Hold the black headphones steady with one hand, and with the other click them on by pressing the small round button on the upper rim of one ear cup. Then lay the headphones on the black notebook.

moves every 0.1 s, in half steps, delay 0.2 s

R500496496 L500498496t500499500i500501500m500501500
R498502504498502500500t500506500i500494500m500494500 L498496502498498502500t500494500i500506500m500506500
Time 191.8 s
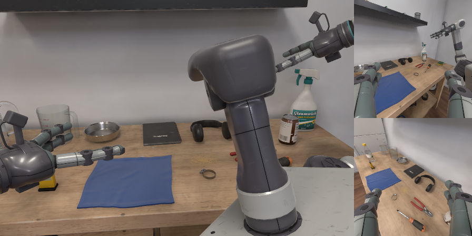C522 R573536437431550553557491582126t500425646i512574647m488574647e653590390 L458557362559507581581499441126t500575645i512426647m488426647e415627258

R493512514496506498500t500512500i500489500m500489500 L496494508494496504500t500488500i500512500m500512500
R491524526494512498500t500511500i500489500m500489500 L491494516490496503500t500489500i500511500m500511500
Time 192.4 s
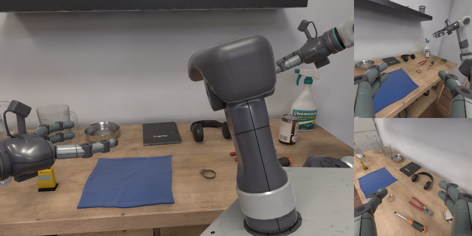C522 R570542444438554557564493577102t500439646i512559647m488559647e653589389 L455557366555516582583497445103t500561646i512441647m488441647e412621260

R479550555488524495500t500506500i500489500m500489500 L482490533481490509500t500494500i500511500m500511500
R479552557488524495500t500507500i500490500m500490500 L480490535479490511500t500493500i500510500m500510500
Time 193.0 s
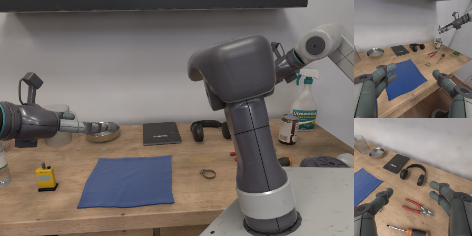C522 R563560463456565561581499559073t500452646i512542647m488542647e653583391 L449555378543540581589496455074t500548646i512458647m488458647e406603270

R477550557488522495500t500500499i500499500m500499500 L482490535479488511500t500500499i500501500m500501500
R479550557490522495500t500504500 L482488535479488511500t500497500
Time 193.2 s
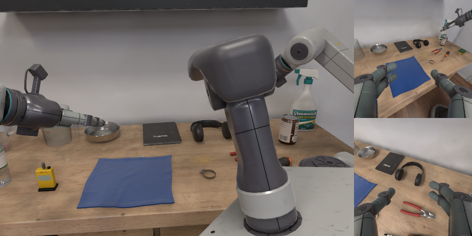C522 R561566470463569562586500552070t500454646i512541647m488541647e651580395 L447555383538548579591496459071t500546646i512459647m488459647e405596275

R479552557490524495500t500503500 L482490535479488511500t500497500
R479550555488524495500 L484490535481490509500
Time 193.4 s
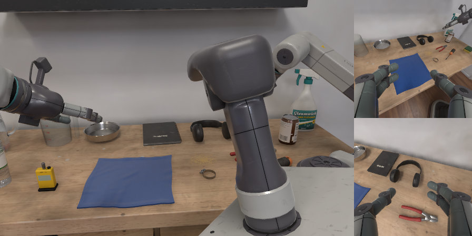C522 R559572477469573561590501544066t500455645i512538647m488538647e648577399 L445554387533556576593496463066t500545645i512462647m488462647e405590279

R479546553488522495500 L484490531483492509500
R481540547492518496500 L487492525485492509500
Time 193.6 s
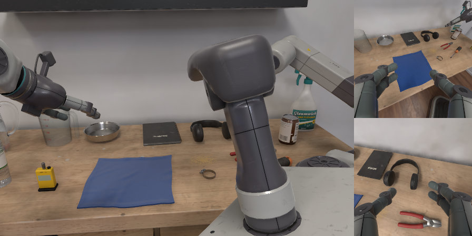C522 R557578484476576561593501536065t500458646i512540647m488540647e645576405 L443553391527563573594497467066t500543646i512460647m488460647e406584284

R484534539492516496500 L489492521488492507500
R486526531494514498500 L491492518490494505500
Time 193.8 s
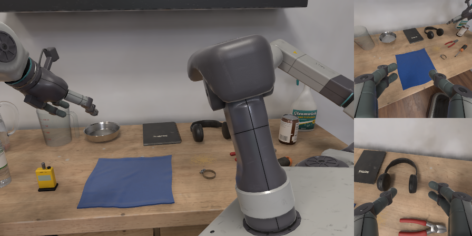C522 R554584490482579559596501528065t500458646i512540647m488540647e641575411 L441553395523568569595498470065t500542645i512460647m488460647e408579288

R489520523496510498500 L493494514492496506500
R495510514498506498500 L496496508496496504500
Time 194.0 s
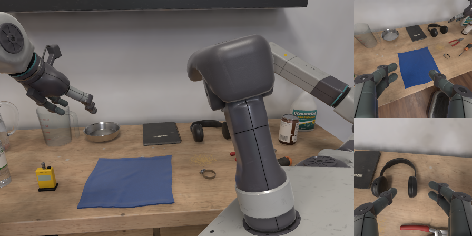C522 R553588494486581557597500523065t500458646i512540647m488540647e637576416 L440552397520572567596499472065t500542645i512460647m488460647e409575291

hold
hold
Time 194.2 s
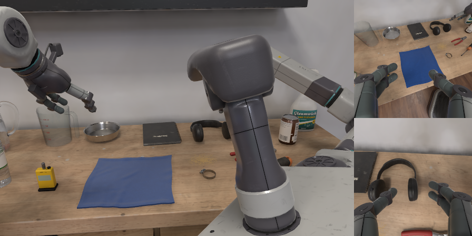C522 R552590497489582556598500520065t500458646i512540647m488540647e635576419 L439552399518574565596500474065t500542645i512460647m488460647e410572293

R500496496 L500496494500500500500
hold
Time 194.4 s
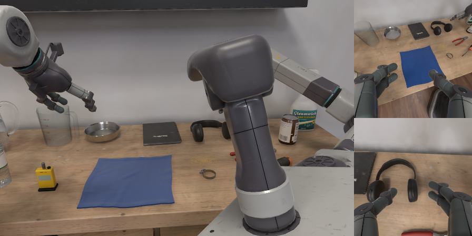C522 R552591497489582556598500519065t500458646i512540647m488540647e634577420 L439552400517574565597500474065t500542645i512460647m488460647e411571294

hold
hold
